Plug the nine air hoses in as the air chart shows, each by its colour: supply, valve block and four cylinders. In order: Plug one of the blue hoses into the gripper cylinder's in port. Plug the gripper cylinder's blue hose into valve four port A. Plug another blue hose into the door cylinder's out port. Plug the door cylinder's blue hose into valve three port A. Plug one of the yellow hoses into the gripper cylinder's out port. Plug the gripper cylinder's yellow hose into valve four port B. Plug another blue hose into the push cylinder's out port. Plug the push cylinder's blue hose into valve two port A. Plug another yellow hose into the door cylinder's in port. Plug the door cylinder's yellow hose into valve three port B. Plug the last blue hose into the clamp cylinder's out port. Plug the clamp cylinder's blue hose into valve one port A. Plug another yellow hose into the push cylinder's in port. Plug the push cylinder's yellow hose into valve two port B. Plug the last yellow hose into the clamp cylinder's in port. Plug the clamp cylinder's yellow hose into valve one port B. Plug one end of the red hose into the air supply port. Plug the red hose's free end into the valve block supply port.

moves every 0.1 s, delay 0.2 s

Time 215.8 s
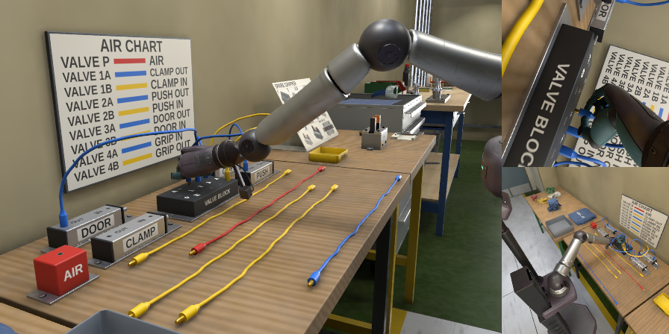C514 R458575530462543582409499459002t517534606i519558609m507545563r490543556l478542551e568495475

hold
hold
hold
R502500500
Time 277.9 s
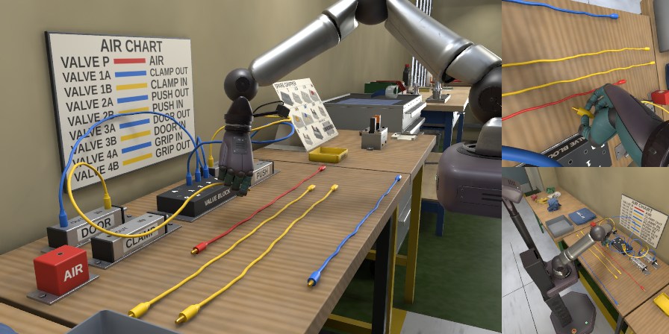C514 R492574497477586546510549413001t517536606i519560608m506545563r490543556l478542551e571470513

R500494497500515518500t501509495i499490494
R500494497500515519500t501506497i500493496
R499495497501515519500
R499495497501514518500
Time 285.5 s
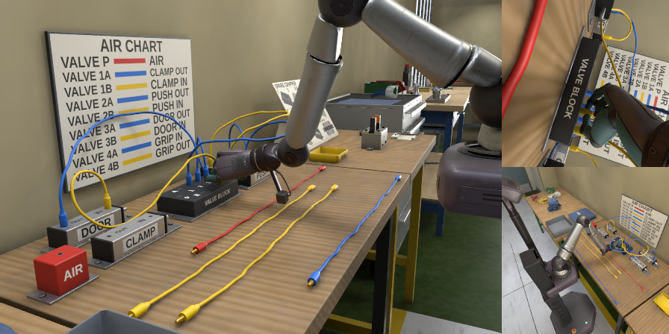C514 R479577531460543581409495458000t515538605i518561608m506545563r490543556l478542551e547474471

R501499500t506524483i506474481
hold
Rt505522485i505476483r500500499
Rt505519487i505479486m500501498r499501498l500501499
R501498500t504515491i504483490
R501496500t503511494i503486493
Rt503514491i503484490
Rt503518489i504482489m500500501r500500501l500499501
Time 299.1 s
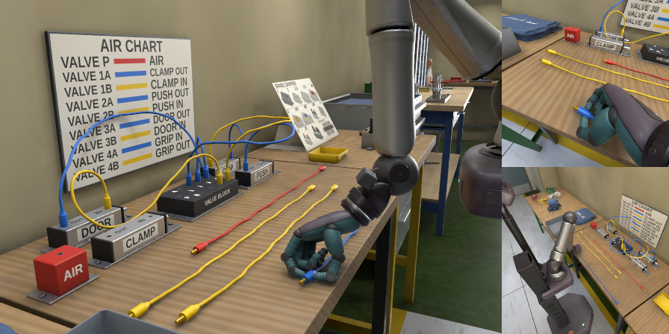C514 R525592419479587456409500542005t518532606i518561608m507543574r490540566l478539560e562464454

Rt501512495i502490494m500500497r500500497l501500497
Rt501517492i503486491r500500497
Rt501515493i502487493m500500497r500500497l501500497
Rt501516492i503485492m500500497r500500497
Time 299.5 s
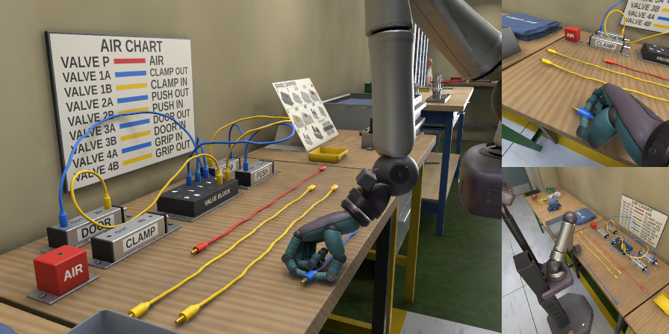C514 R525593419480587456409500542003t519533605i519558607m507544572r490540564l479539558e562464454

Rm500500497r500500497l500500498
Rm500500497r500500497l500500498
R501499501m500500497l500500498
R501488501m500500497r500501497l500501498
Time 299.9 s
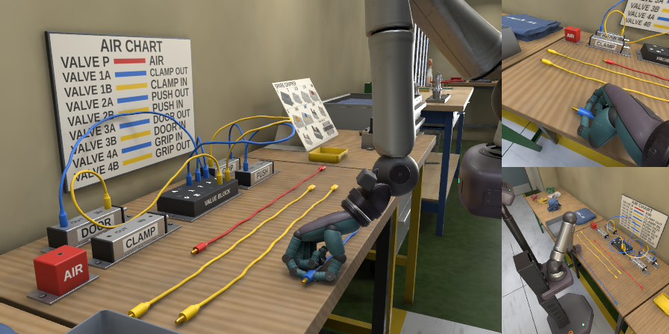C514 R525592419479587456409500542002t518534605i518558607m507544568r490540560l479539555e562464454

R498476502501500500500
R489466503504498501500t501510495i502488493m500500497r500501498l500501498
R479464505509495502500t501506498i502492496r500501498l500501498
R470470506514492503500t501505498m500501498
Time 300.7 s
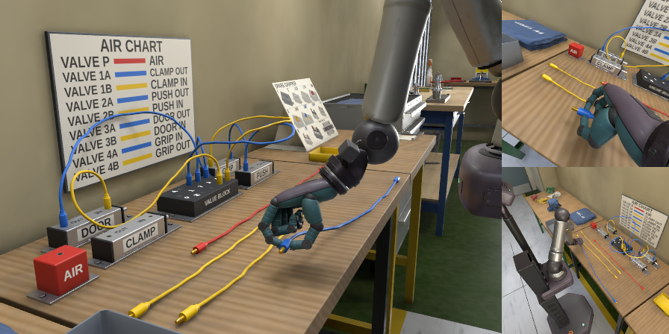C514 R513578422480593470406490532003t518534606i519558608m507545563r490542556l478542551e574452451

R463487507520489505500
R464487508520489505500
R464487508521488505500t501509496i502490494
R465487508521488505500t501510495i502488493
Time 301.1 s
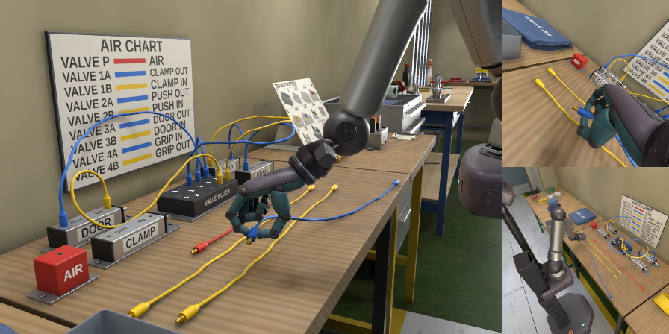C514 R500574425478597490403479514003t518534606i519558608m507545563r490543555l478542551e576452443

R464488507520488505500t501512494i502487492
R464488507520489505500t501514493i503486491
R464488507520489505500t501513494i501487492
R465488507520488506500t502513493i498486491
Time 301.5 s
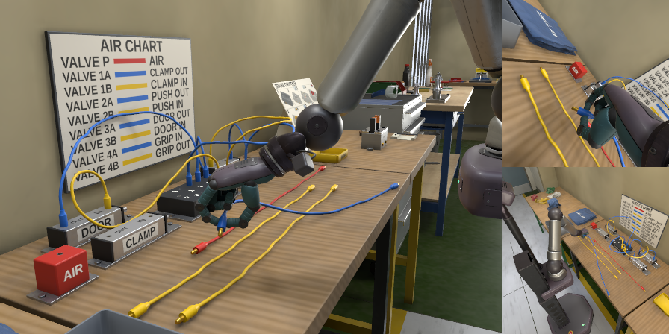C514 R486570428472595511404473494002t518534606i523557608m507545563r490543555l478542551e576454436

R465488508520488505500t503512494i500488492
R465488508520488505500t503513493i500486491
R465489508520488505500t503515492i502485490
R465489508520488505500t502513493i503486492
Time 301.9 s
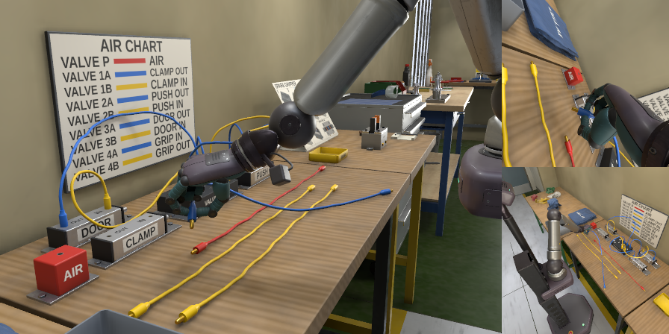C514 R471565432463588531409472471002t518534606i518558607m507545563r490543555l478542551e572459428

R465489509520488506500t502514493
R464490509520488506500t502515492i503485491
R464493510520488505500
R464497510520489505500
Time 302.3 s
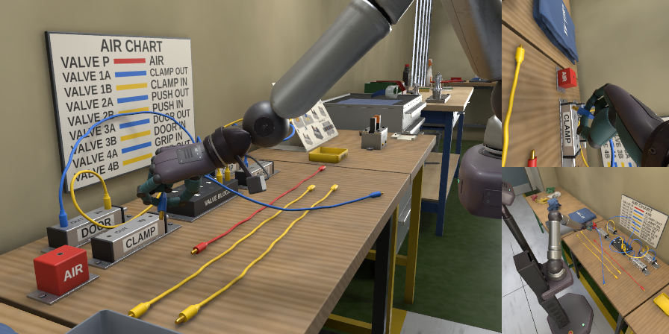C514 R459562435454577544415476453002t519534606i518558608m507545563r490543555l478542551e569464426

R465503511520489505500
R467510511520488505500
R469515513519488505500
R473518513518489505500
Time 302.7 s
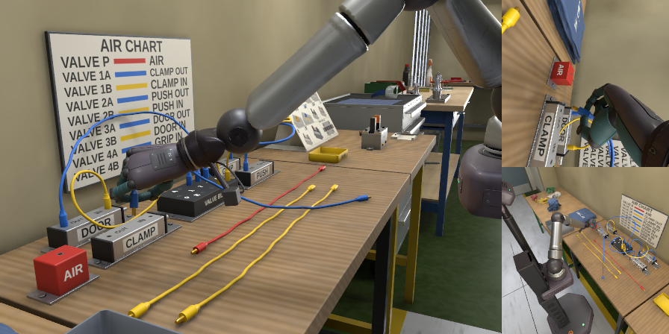C514 R446561439443562554424485437002t519534606i519558608m507545563r490543555l478542551e563472425

R477519511516490505500
R483515508513492504500
R488511506509494502500t501511495i502488493
R494505504505496501500t500506498i501492496m500501499
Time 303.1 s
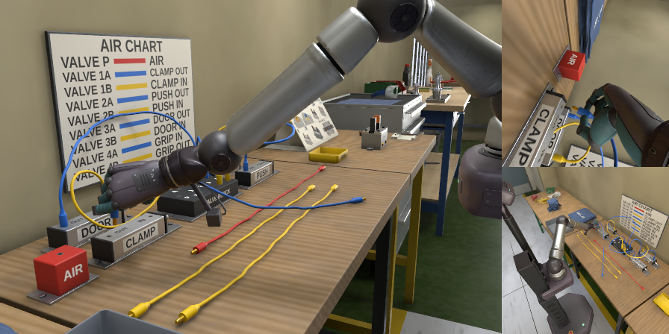C514 R435567443433547558433496426002t519534605i519558608m507545563r490543555l478542551e555483426

Rt500505498i500493496
hold
Rt500506497
hold
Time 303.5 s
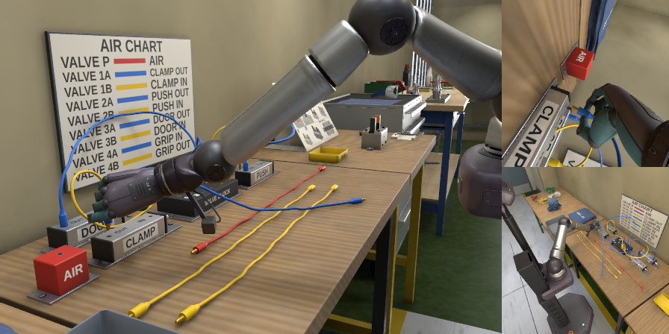C514 R433569444430542557437500422004t519533606i518558608m507546562r490543555l478542551e553487428

hold
hold
hold
hold
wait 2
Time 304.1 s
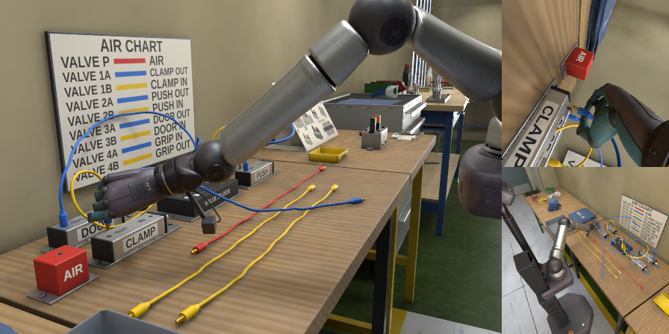C514 R433569444430542557437500422004t519533606i518558608m507546562r490543555l478542551e553487428

hold
hold
hold
hold
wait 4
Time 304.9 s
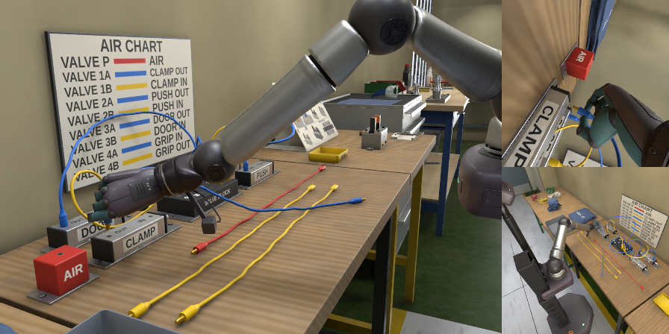C514 R433569444430542557437500422004t519533606i518558608m507546562r490543555l478542551e553487428

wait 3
R501499501501500499500
R501501501503500497500
R500503500504500495500
R500505500505500493500
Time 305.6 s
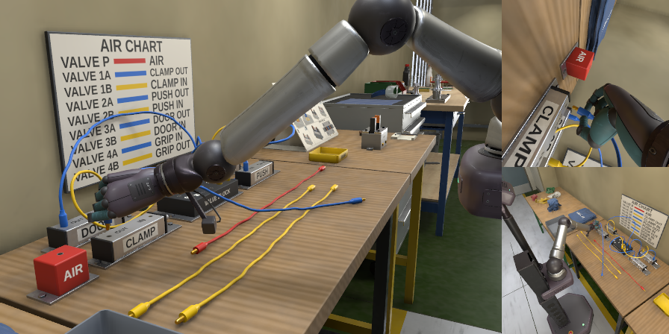C514 R433569444430543557437501423004t519533606i518558608m507546562r490543555l478542551e553487428

R500505500504500494500
R500504500
R501504500
hold
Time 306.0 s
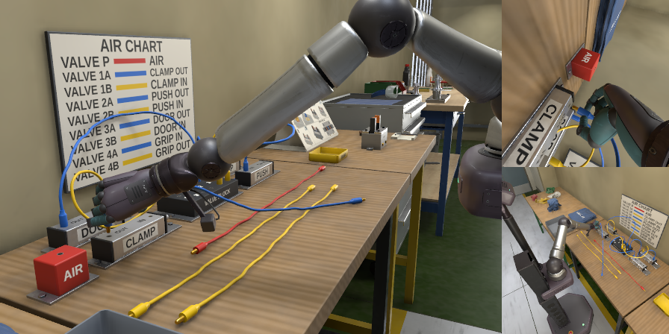C514 R432571445433544560437509423004t519533606i518558608m507546562r490543555l478542551e552488428

R502502500
R502502500
R502502501
R501502501
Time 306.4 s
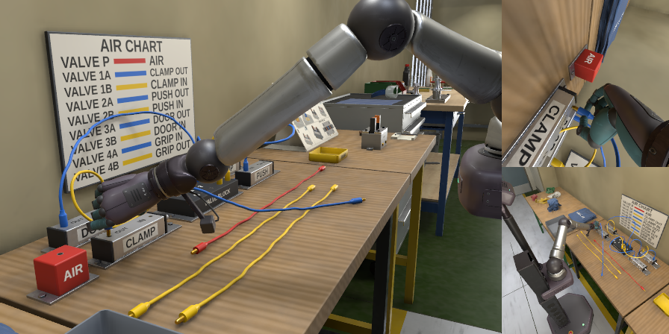C514 R432573444434545560437510423004t519533606i518558608m507546562r490543555l478542551e552490427

R501502500
R500503500
R500504500
R500506500t499508496i502491495m500499501
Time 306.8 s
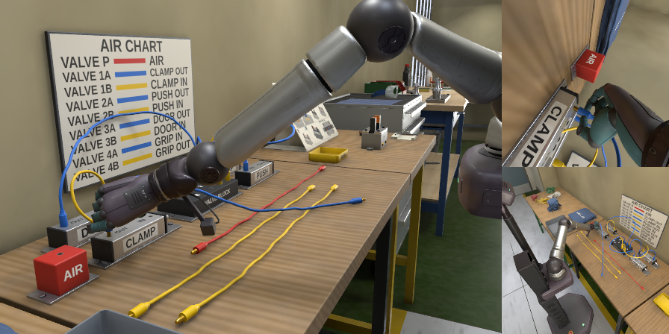C514 R432574445434545560437510423004t519533606i518558608m507546562r490543555l478542551e552490427

R501507500t500510495i502489494
R501499500t501512494i503487493
Rt502513493i503486492
R502498502
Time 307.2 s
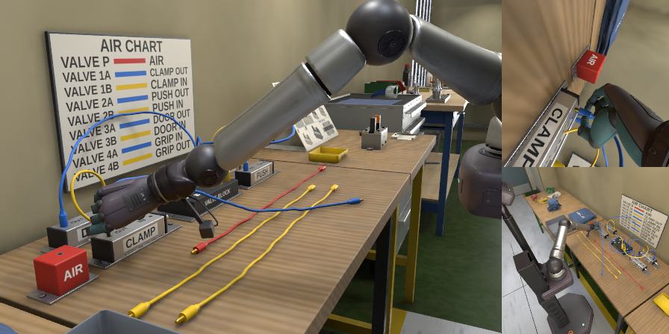C514 R432575444433544560437510423003t517534606i518558607m507545563r490543555l478542551e551492427

Ri503487492
Rt502512494
hold
Rt502513494i503486492
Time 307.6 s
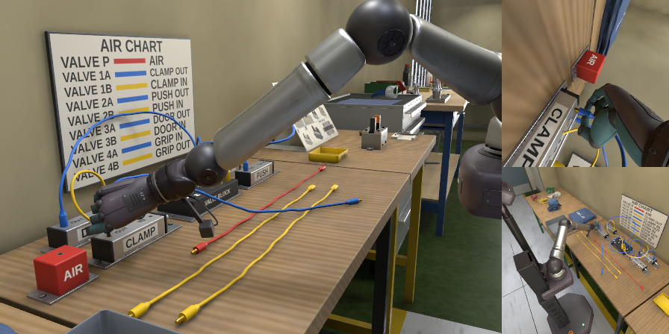C514 R432574444434545560437510423002t517534605i518558607m507545563r490543555l478542551e551491427

Rt502515492i503484490
R503501502t503523485i505478483
R504505503501500500500t504524484i506477482
R505508504t503525484i505475481
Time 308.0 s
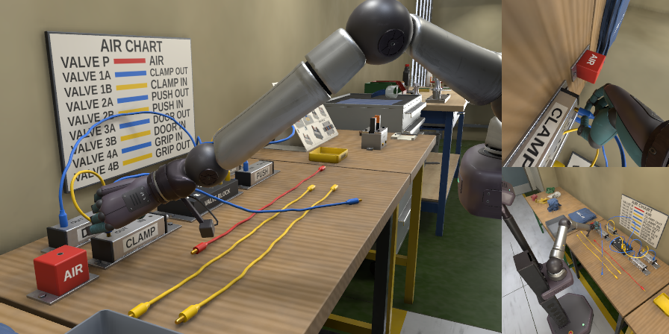C514 R432574444434545560437510423002t517534606i519558607m507545563r490543555l478542551e552491427

R505511504
R505513505
R505514505
R505516505
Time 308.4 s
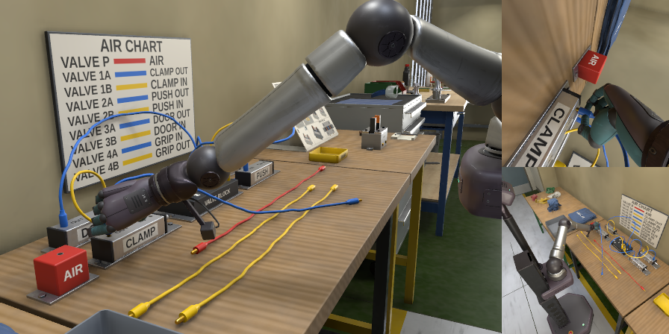C514 R432575444433544560437510423001t517536605i518559608m507545563r490543555l478542551e551492427

R505518506
R506519506
R505518506501501498500
R505515505
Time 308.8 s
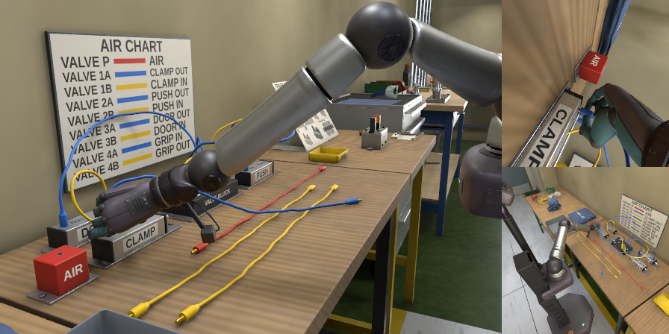C514 R432576444432543560437509423000t515536604i518559608m507545563r490543555l478542551e551493427

R503510503
R503506502
R502503502
R502502502
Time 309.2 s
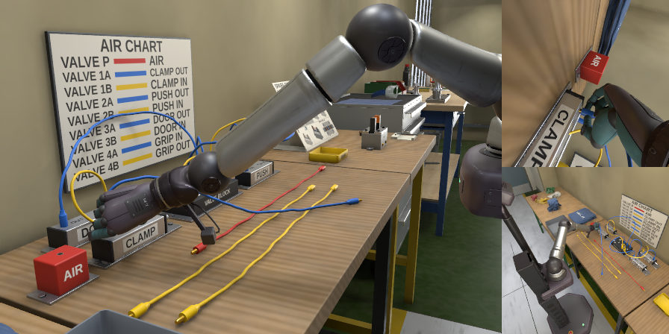C514 R432577445433544560437509423000t513537604i518559608m507545563r490543555l478542551e551494426

hold
hold
R503502502
R502501502
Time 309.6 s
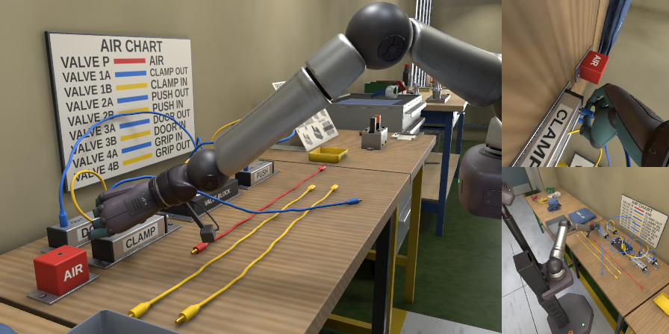C514 R432577445434544560437510423000t514537604i518559608m507545563r490543555l478542551e551493426

R502502503
R501504503
R501506504
R502507504
